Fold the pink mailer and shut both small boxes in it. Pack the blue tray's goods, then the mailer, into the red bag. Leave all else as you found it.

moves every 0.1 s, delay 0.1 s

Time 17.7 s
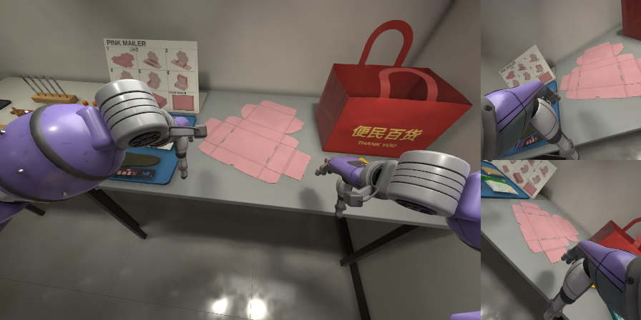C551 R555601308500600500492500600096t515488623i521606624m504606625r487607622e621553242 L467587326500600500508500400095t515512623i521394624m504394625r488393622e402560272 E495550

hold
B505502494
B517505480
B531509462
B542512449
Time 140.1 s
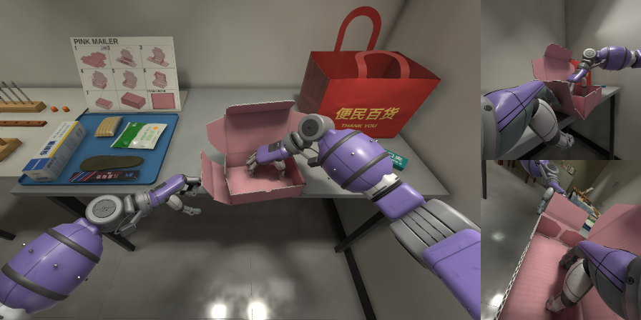C549 R521623340500600500401500517071t516503624i521589625m504588624r488590621e580578275 L474618316573568504461547421039t515491624i515416625m506457574r490460566e401589229 E500549

R501501500t498503500
Ri500501500 L500499501
Rm500502501 Li500498500
hold
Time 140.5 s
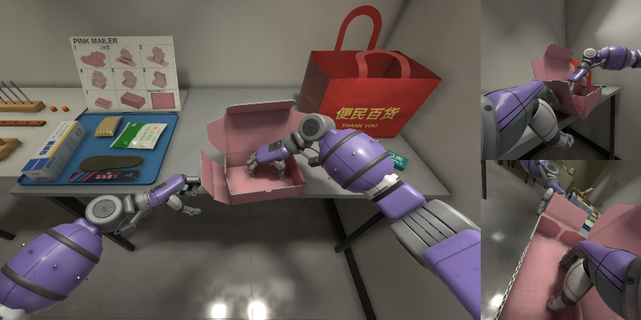C549 R521622339499600500401499517070t515505625i521589625m504589625r488590621e580578274 L473618316573568504461547421039t515491624i515415625m506457574r490460566e401589229 E500549

hold
R502505499t501500500
R503507499t501499500 L501499500i500498500
R503510499m500502500 L504495499i500499500
R504512500499499499500 L508491498
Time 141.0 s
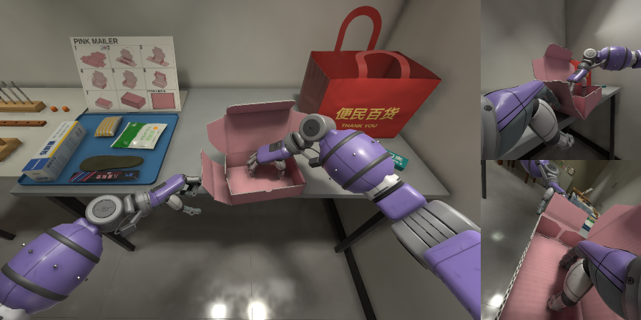C549 R522622340499600501401499517069t515506624i521590625m504589625r488590621e580578274 L474617316573568504461547421039t515491624i515415625m506457574r490460566e401589229 E500549

R504513499 L509489499501500501500i501499500
Rt500498500m499502501 L510488501502500502500
L511487502503500503500
Rt500497500i500499500 L511488502504500504500
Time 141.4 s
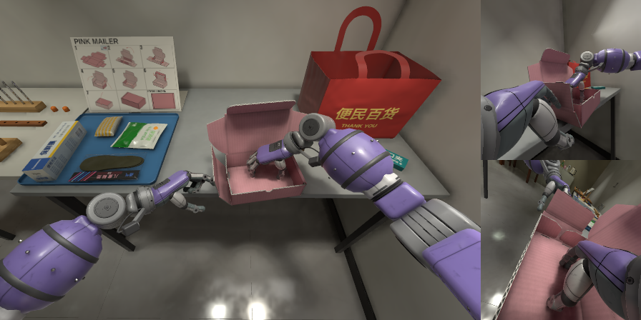C549 R522622340500600501401500516069t516506624i521590625m505590625r488590621e580578275 L478612316572569506460548422039t515491624i515416625m506457574r490460566e399587230 E500549

Rt499497500 L512489502504499504500
Rt499496500 L511491503504499504500
L507495502
L503498502
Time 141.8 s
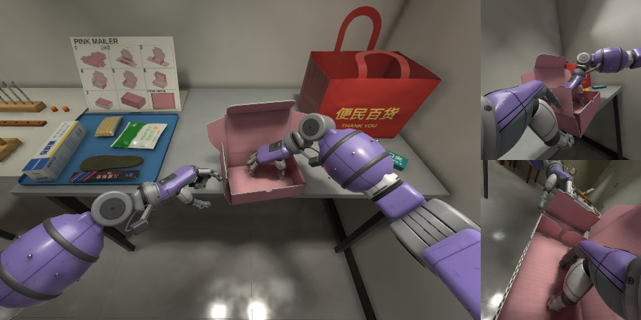C549 R522622340500600501401500516069t515506624i521589625m504590625r488590621e580578275 L482608317568573511458550424039t515491624i515416625m506457574r490460566e397585233 E500549

Rt499495500
Rm499502502
hold
Rt499495500
R504513499t499495500 L501501502
L501502502
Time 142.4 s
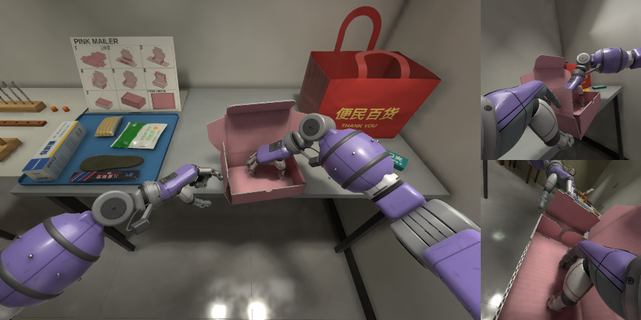C549 R522622340499600501401499516069t515505624i521589625m504589625r488590621e580578275 L482608317568573511458550424039t515491624i515416625m506457574r490460566e397585234 E500549

Rt499494499 L501502502500500501500
Rm498502501
hold
Rt499494500m498503501 Li499499500
